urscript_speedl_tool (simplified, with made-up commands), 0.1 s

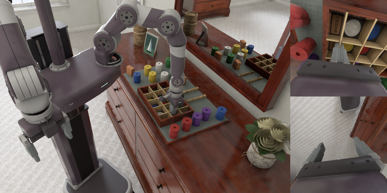R -257 516 380, 0 100 0, 65 0 76, 94. L 165 828 835, 0 100 0, -42 0 91, 3. Base. Camera 877, 1 65 76, 100 -2 0

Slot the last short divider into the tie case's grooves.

right: speedl(in_tool([0.000, 0.000, 0.000, 0.00, 0.00, 0.00]), a=5)
right: rq_move(0)
left: speedl(in_tool([0.000, 0.000, 0.000, 0.00, 0.00, 0.00]), a=5)
left: rq_move(220)
set_base([0.000, 0.000, 0.00])
